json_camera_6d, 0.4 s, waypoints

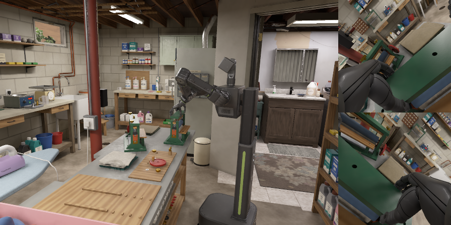R 109 -12 2195, -3 98 19, -97 -7 23, 62, tips 13 2 105, 17 76 105, 4 77 105, -11 77 102, -23 73 92. L 58 26 1995, -2 98 19, 97 7 -23, 62, tips 13 -1 105, 18 -76 105, 4 -77 105, -11 -77 102, -23 -75 92. Base. Camera 667, 2 -98 -20
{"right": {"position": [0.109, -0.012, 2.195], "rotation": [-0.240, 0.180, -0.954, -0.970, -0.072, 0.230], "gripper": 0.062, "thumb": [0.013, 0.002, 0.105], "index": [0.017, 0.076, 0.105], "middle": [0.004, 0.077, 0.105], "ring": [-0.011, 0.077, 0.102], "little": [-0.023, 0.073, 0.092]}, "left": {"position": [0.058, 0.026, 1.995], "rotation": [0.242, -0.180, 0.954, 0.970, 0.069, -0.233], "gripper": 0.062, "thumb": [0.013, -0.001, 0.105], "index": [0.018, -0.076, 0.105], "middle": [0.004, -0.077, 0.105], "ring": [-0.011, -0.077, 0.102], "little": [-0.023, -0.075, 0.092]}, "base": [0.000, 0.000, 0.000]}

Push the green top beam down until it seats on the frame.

{"right": {"position": [0.109, -0.009, 2.196], "rotation": [-0.240, 0.188, -0.952, -0.970, -0.072, 0.231], "gripper": 0.048, "thumb": [0.015, 0.035, 0.100], "index": [0.017, 0.059, 0.104], "middle": [0.003, 0.068, 0.105], "ring": [-0.011, 0.073, 0.102], "little": [-0.023, 0.075, 0.091]}, "left": {"position": [0.058, 0.034, 1.996], "rotation": [0.241, -0.191, 0.952, 0.970, 0.074, -0.231], "gripper": 0.048, "thumb": [0.013, -0.033, 0.101], "index": [0.018, -0.059, 0.104], "middle": [0.003, -0.067, 0.104], "ring": [-0.011, -0.072, 0.102], "little": [-0.023, -0.074, 0.092]}, "base": [0.000, 0.000, 0.000]}
